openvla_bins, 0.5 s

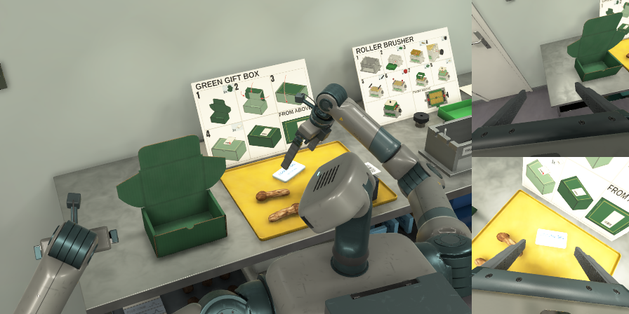R 199 -5 1798, -28 62 74, 67 -43 61, 128. L -347 193 1262, -22 14 96, 95 -18 25, 128. Base. Camera 1947, -5 -83 -56

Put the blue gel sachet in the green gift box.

128 129 129 129 128 127 255 128 128 128 128 128 128 255 128 128 128
